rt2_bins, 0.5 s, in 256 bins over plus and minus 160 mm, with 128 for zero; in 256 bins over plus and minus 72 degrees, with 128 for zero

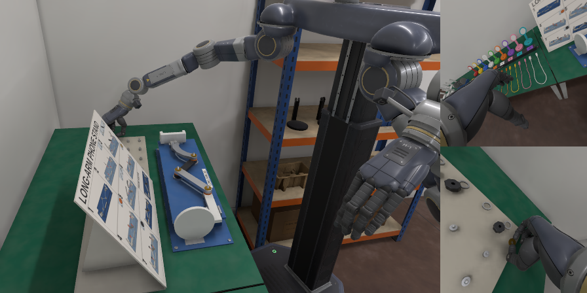R 548 -577 10, 0 0 -100, 100 -9 0, 6, tips 18 32 107, 18 61 108, 7 45 67, -10 41 59, -22 40 54. L 338 397 279, 0 0 -100, -100 0 0, 96, tips 15 12 123, 21 -106 124, 4 -106 125, -13 -107 122, -28 -104 102. Base. Camera 781 628 613, -47 -75 -47, -87 50 6

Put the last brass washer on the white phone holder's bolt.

0 116 146 169 128 128 166 251 128 128 128 128 128 128 128 128 128 128 128 128 128 128 128 128 128 128 128 128 128 0 128 128 128 128 128 128 128 128 128 128 128 128 128 128 128 128 128 128
